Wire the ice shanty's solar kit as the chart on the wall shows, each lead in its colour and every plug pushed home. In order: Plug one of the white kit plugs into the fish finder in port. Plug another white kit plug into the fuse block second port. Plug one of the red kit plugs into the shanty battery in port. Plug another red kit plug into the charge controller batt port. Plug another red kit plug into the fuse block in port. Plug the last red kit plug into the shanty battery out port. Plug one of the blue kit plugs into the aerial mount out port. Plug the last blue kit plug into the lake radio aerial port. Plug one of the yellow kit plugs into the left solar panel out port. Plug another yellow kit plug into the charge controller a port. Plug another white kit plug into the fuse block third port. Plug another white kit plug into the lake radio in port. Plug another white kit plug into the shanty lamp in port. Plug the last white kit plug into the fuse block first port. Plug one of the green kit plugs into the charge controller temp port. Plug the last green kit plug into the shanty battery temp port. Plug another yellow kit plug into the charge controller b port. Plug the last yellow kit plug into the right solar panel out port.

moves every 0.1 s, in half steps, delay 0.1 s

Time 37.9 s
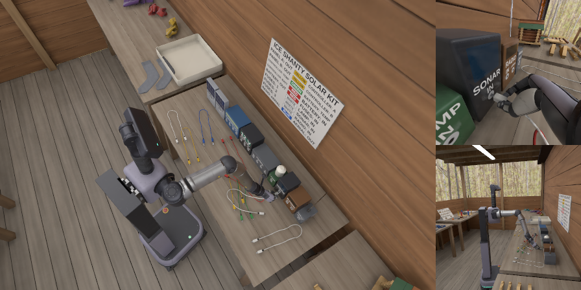C559 R590872386557572540557500418001t513530604i514550605m505537553r491536547e514778388

Rt507524489
R502498501
hold
hold
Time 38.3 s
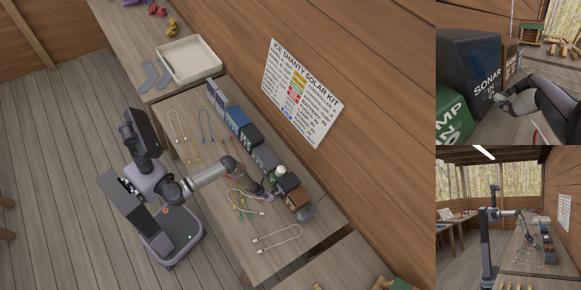C559 R590872386557572540557500418002t514530604i514550605m505537553r491536547e514778388

R504496505
R509496509
R513496514
R515496515
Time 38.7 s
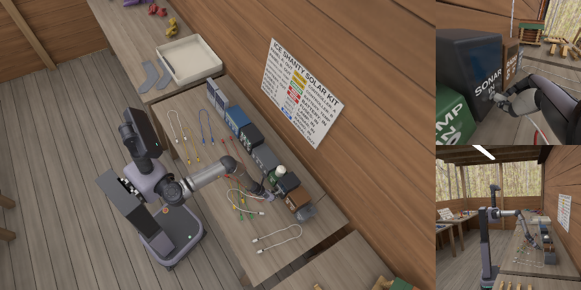C559 R590872386557572540557501418002t514530604i514550605m505537553r491536547e514778388

R517496515e494512512
R517498515
R517498515
R514498512
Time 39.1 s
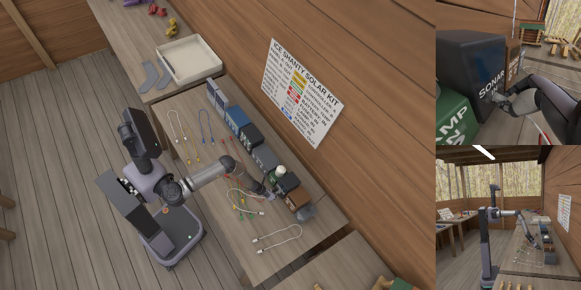C559 R592872387557572539556500417001t513530604i513550605m505537553r491536547e513780389

hold
R512498511
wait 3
R505498507
R499498502
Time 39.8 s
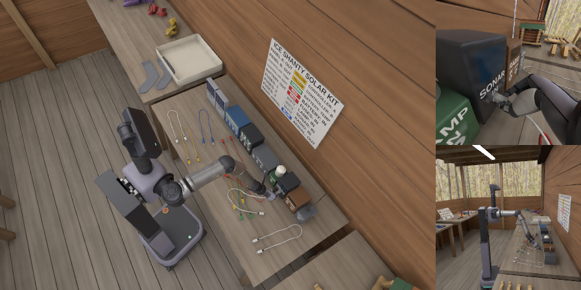C559 R592872387557572539556501417001t512530604i513550605m505537553r491536547e513780389

R494498499
R490498497t506519492i504481491
R490498497t501507498i501493498
Rt499499500i500501500
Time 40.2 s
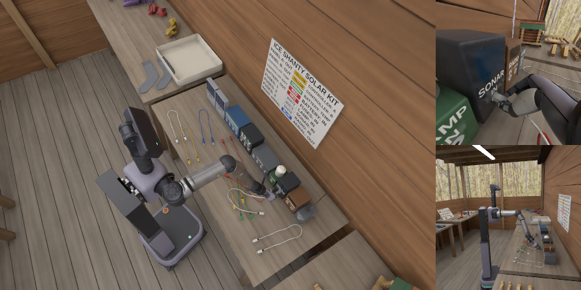C559 R591872387557572540557500418002t514530604i513550605m505537553r491536547e513779389

Rt499498500i500502500
R495498497t499497500i500502500
Rt499496500i500503500
Rt499495500i500504500m500501503r500499504
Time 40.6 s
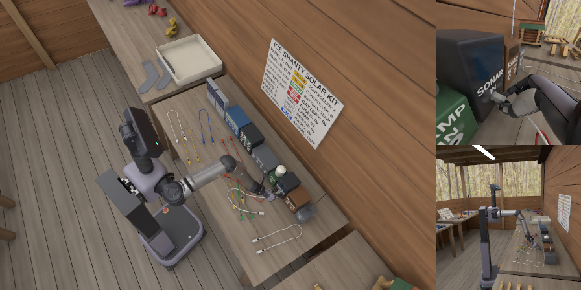C559 R591872387557572540557500418006t513527604i513553605m505537553r491536547e513779389

Rt500496500i500502500m500499503r500497505
Ri500501500m500498506r500498506
Rr500499505
Rm500500503
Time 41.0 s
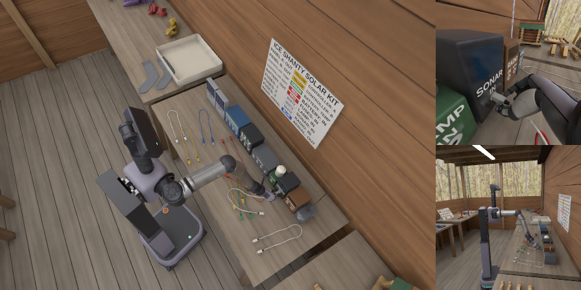C559 R591872386557572540557500418011t513522604i513556605m505536558r491534552e513779389

Rm500500502r500500502
Rm500500502
Rr500500501
R494492499t500498500i500502500
R484472492m500501501
R466450482498504499500
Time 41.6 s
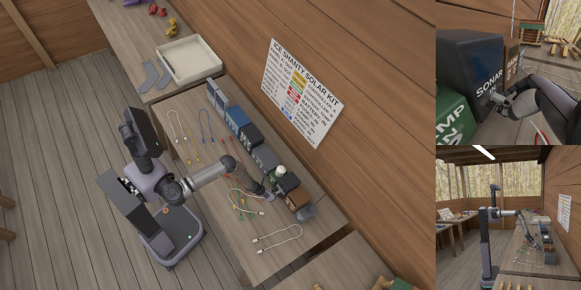C559 R590872386557572540557500418013t512521604i513557605m505535561r491534555e513777389

R439440461498522499500m500501501
R411444442500544500500
R388460421500568500500
R374476409500586500500
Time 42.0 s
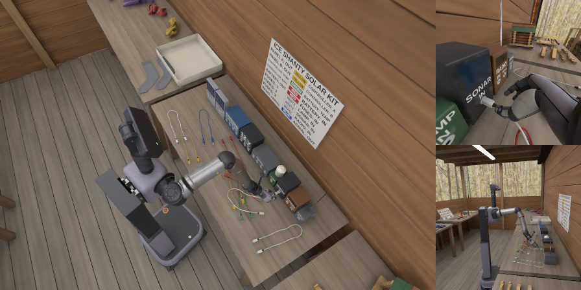C559 R583864381561572534549500413014t512521604i513558605m506536562r491534555e511768390

R371490406500588500500
R381500409500582500500
R422518425499562502500
R467534447499540502500
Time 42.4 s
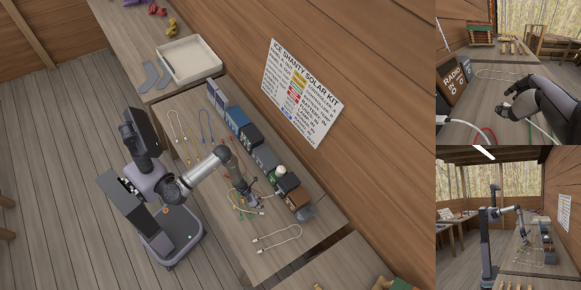C559 R564861366570571505506501400015t512520604i513558605m506537562r491534555e507762393

R494532468
hold
R501506494498504499500
R498500499
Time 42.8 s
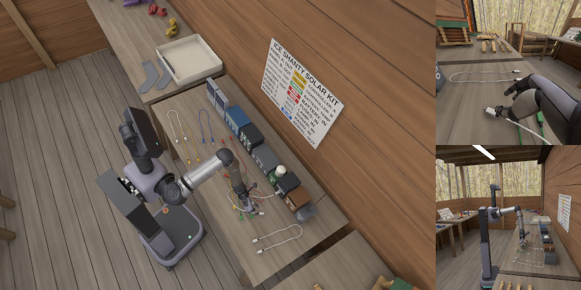C559 R561866359569572493489500401015t512520604i513558605m506537562r491534555e510766391

hold
hold
hold
hold
hold
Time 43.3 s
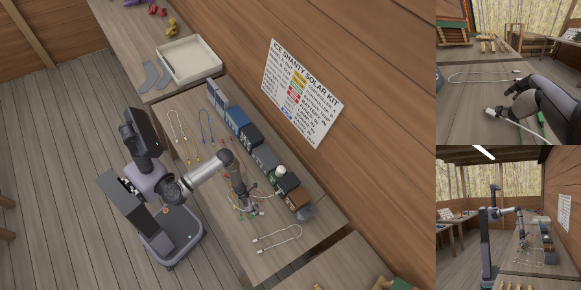C559 R561866359569571492488500401015t512520604i513558605m506537562r491534555e510767391

R496498503
hold
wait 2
R505518503
R512540506502498501500
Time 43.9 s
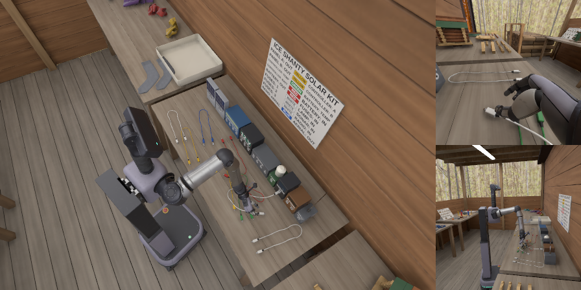C559 R561866359569571492488500401015t512520604i513558605m506537562r491534555e510767391

R520560508e512560499
R523566508e512572499
R522562505
R517550502t500504500i499496500
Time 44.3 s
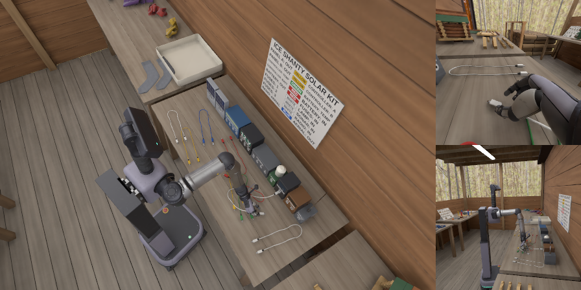C559 R565877360569572493489500401015t512520604i513558605m506537562r491534555e512777391

R512532499i500495500
Rt500504500i500495500
Rt500504500i501494500
Ri500495500
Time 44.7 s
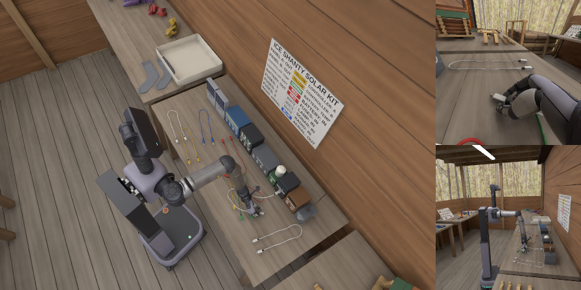C559 R566881360569572493489500401008t513524604i513554605m506537562r491534555e513782390

Rt500503500i500494500
Rt500504500i500497500
Rt501509497i502490496m500500499r500500499
Rt502519493i504481491m500500497r500500497
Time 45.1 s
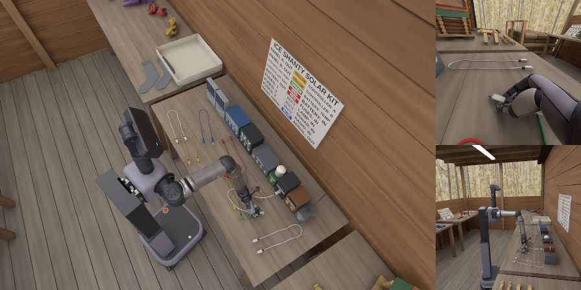C559 R566881360569572493489501401004t513527605i513550606m506537562r491534555e513782390

Rt503526488i505474486
R497494501m500500497
R496468503500498500500t503526488i505475487m500500497r500500498
R495440509500496500500r500500498
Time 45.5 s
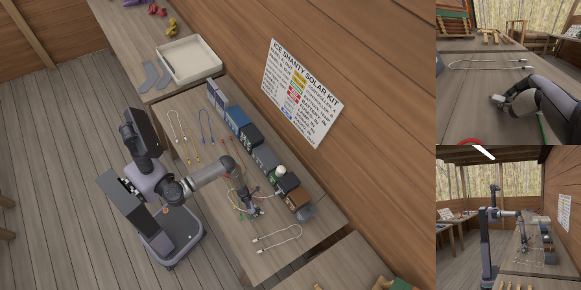C559 R566881360569572493489501401002t513528604i514548605m506537559r491534553e513782390

R490418537500488500500m500500497r500500498
R483412572500478500500
R475428613500466500500m500500498r500501498
R468452644498458499500m500500498
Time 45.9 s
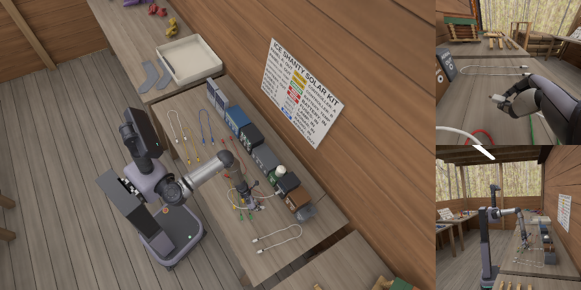C559 R564868370569572500500501400002t512529604i514549605m506537555r491534550e508768394

R465474662498452499500e435478563
R463488670500448500500m500501498r500501498
R462500672500446500500
R464510669500448500500
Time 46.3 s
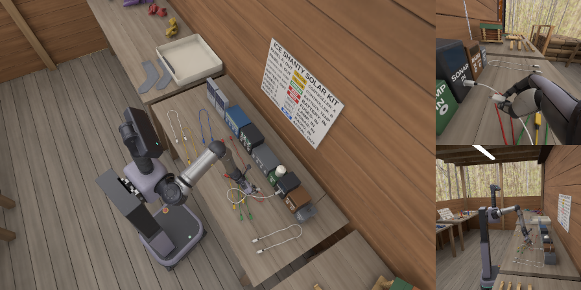C559 R560865393567572516523500403002t512529604i514549605m506538553r491535548e501766401

R474524658500454500500
R492536642500462500500
R521536612501474498500
R541528582
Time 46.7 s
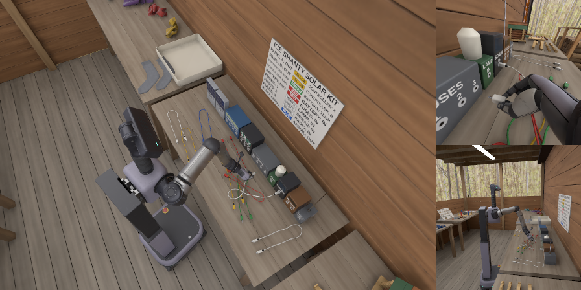C559 R557870421561572533547500412002t512529604i514549605m506538553r491536547e494773408

R539516547
R525506522
R510500507502498501500
R502498501
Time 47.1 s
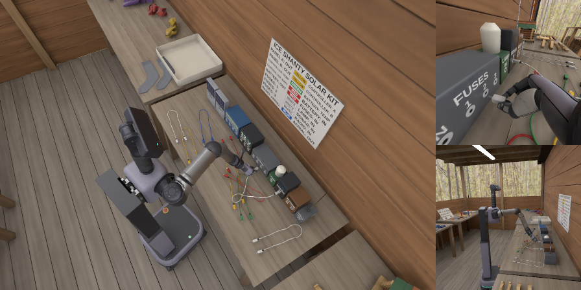C559 R562872426560572534550500413002t512529604i514549605m506538553r491536547e496777408

hold
Rt505525488r500501499
hold
hold
